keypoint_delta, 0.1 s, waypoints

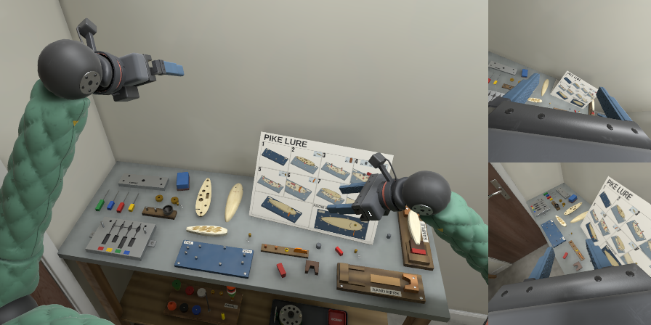R 211 679 603, -65 60 47, 56 -4 83, 60. L -194 378 669, 36 52 78, 92 -36 -18, 110. Base. Camera 1879, -2 68 74, 100 3 0

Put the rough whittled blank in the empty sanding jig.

R431559538500500501501500501 L500500499501499501501499501 B499500500
